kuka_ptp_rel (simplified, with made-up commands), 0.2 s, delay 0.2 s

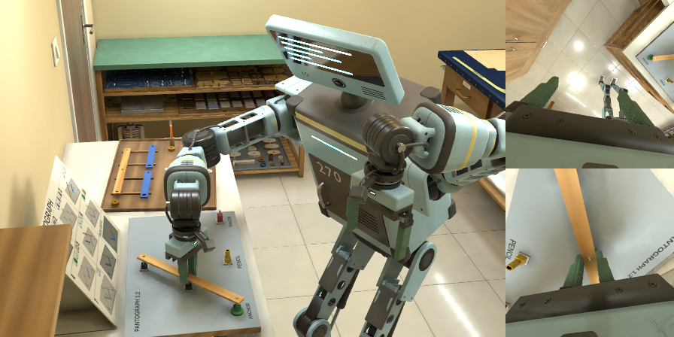R joints 102 11 -81 68 78 -92 -53, 580 -53 67, 1 0 -100, 95 32 1, 23. L joints 1 132 34 85 128 -99 18, 452 418 389, 0 0 -100, 0 -100 0, 110. Torso joints 444. Base. Camera 1245 1063 1067, -54 -70 -47, -79 61 1

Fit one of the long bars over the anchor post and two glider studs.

R: PTP_REL {A1 0.59, A2 -3.93, A3 0.04, A4 -8.51, A5 2.30, A6 -3.41, A7 -4.27}
R: GRIP(14.9)
